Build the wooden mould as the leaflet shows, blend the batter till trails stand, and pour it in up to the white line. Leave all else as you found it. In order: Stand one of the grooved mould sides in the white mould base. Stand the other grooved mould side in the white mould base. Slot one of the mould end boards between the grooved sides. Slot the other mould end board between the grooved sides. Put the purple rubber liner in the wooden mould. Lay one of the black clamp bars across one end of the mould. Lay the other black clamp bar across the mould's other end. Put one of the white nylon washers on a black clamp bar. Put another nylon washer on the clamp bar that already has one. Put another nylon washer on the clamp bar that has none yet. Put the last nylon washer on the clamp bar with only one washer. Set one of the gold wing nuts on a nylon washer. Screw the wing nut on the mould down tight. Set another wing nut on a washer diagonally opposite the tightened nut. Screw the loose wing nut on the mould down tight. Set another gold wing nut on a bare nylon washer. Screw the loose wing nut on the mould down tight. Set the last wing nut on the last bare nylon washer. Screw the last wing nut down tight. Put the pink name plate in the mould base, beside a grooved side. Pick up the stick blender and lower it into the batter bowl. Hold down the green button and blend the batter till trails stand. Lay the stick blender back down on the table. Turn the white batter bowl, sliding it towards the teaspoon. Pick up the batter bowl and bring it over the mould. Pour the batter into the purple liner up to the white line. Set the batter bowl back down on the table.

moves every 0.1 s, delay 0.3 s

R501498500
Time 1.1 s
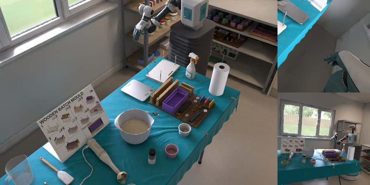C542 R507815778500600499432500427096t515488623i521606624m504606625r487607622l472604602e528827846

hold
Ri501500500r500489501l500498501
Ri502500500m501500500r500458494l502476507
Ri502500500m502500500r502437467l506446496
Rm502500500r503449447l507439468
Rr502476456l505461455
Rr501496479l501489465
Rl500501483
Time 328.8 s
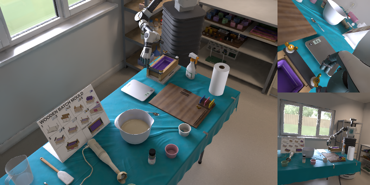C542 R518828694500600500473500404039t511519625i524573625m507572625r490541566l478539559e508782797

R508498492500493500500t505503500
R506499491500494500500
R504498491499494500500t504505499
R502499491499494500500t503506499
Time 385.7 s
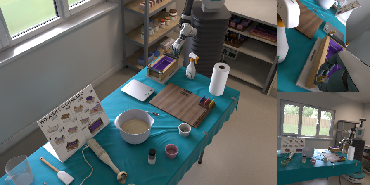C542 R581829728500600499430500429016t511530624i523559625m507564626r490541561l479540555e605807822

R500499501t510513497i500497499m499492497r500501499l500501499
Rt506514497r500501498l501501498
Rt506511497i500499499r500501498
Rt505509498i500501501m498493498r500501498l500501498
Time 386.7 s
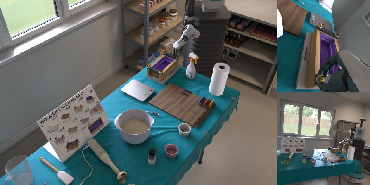C542 R581829728500600500414500449014t510531624i523557624m507564626r490543557l478542551e612807816

R501499501501482500500r500499502
R501499501500482500500t502505499i500499500
R501499501499481500500t501507499i500498500m499495499
R502498501500481500500t501508498m500496499r500501499l501500499
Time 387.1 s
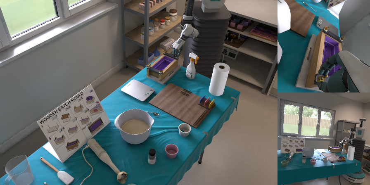C542 R581829728500600500424500435014t512531624i523558624m507563626r490542559l478541553e609807819

R502498501500481500500t500505499m500497499l500500499
R502498500500481500500t499500500i500501500m500500499r500500499l500500499
R501497500500481500500t500496500i500503500m500502500r500499501l500500501
R501496500500482500500t500494500i500505500m500505500l500500501
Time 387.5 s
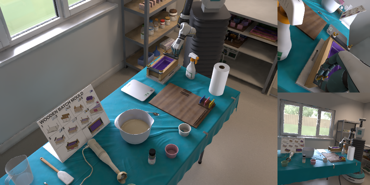C542 R581829728500600500442500419009t513534624i523556624m506561626r490542559l479540554e602807824

R501495501500483500500t500494500i500506500m500506500
R502496501499489499500t501496500i500506500m500504500r500500502l501499502
Ri500505501r500498503l501498503
R502499500500499500500r500498503
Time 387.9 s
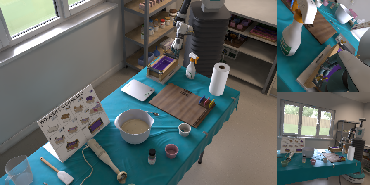C542 R581829729500600500463500407016t513531624i523560624m506564625r490541560l478540554e593804827

Rt501499501r500499503l500499502
Rl500500502
hold
R500495499r500501502
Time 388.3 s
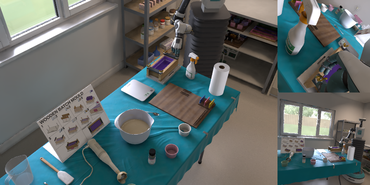C542 R581828729500600500470500405023t514528624i523566625m506566625r490539563l479538557e588803829

R500490499l500501501
R501488499
hold
hold
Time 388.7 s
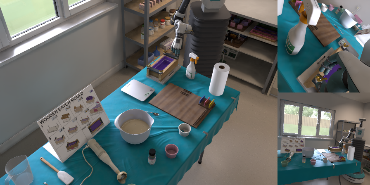C542 R581828729500600500470500405024t515527625i523566625m506566625r490540565l478539559e588803829

R501499500
hold
Ri500501500
Rt500495501i500507502m499495497
Rt500483502i498521503m499483484
Rt500470500i497532500m499477467
Rt501467497i494530496m500485461
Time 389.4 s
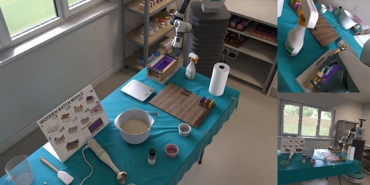C542 R581825729500600500470500405024t515527625i523566625m506566625r490540566l478539559e587802828

Ri494519495m500496470
Ri495509497m501499485
Rt500496499m501498493
Rm501499495
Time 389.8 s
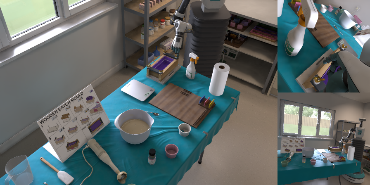C542 R581825729500600500470500405062t515495625i519600625m505544587r490540566l478539559e587802828

hold
hold
hold
hold
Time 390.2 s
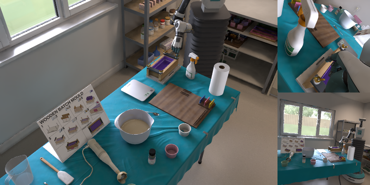C542 R581825729500600500470500405071t515488623i515606623m506543575r490540566l478539559e587802828

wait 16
R499499501501498500500t500510502i500489502
R495499502502495500500
R488499504505490500500i500491501
R483499505507486500500t500501500i500499500
R480499507509483500500t500507501i500492501m500500499r500500499
R479499508510481499500t500502500i500499500m499500500r499500500
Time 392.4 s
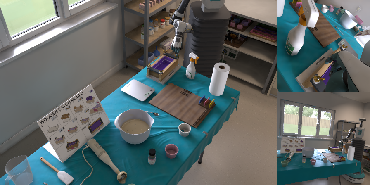C542 R580825729500600501473501404060t515495624i515597625m506543574r490540566l478539559e584801828

R478499508510481499500t500505501i500493501r500500499
R478499508510481499500t500499499i500503499m500500501r500500501
R479499508509481498500
R478499508509481498500
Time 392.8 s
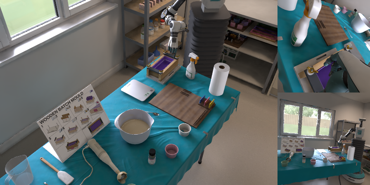C542 R572826732499599512494512401051t515501625i515591626m506543574r490540566l478539559e564789829

R477499509509481498500i500502500
R478500509509481497500
R478499509509481497500
R477499509509481497500
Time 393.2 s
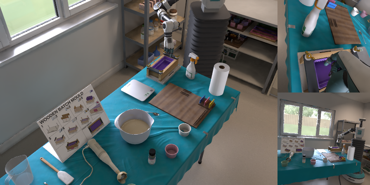C542 R563826736496597524520525405053t515500624i515593625m506543574r490540566l478539559e548772826

R477499509509481497500
R477500509509481497500
R478500510508481496500
R478500510508481496500
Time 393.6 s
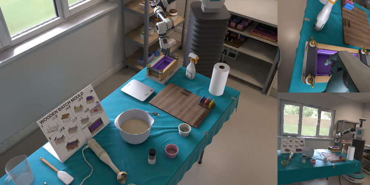C542 R554826740492594534544534417054t515500624i515594625m506543574r490540566l478539559e543764822

R477499511508480496500
R477499511507480496500
R477499511506480496500
R477499511506480496500
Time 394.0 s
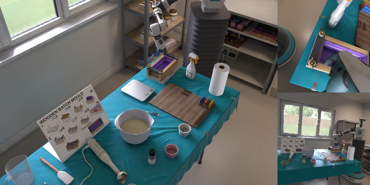C542 R544826744487590541565540435054t515500624i515594625m506543574r490540566l478539559e545767816

R478499511506481496500
R481499510505482496500
R486499508503486496500
R491498506502490497500
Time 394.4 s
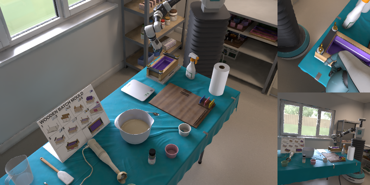C542 R534827748480587545582540458054t515500624i515594625m506543574r490540566l478539559e549770809

R496498504
hold
hold
hold
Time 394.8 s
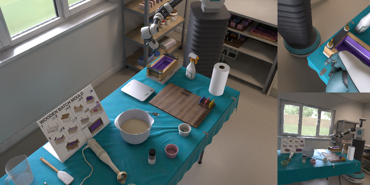C542 R528827751477586545590536477054t515500624i515594625m506543574r490540566l478539559e551772802

hold
hold
R501498501
R500498502
hold
R501498501
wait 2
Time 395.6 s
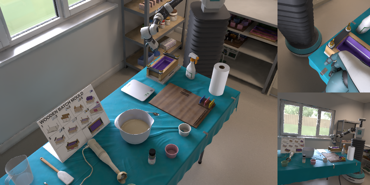C542 R527827751476586545591536478054t515500624i515594625m506543574r490540566l478539559e552772802

B502499502
B506497510
B513494521
B521492533
B529489544
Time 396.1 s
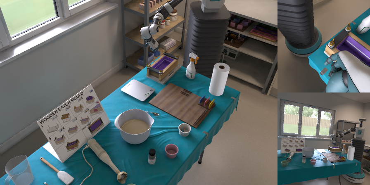C542 R527826751476586545591536479054t515500624i515594625m506543574r490540566l478539559e551772802

B535487553
B540484562
B545483569
B548482575
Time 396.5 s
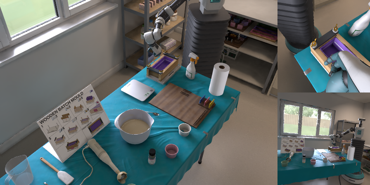C542 R533827728471586542592536488054t515500624i515594625m506543574r490540566l478539559e552772784

B552482579
B553481581
B554481582
B553481581
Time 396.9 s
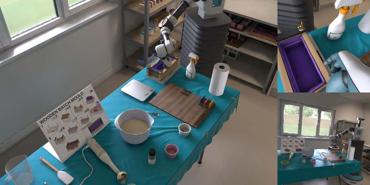C542 R550827684464586535593536507054t515500624i515594625m506543574r490540566l478539559e556772745

B552482579
B548483575
B544484569
B540485562
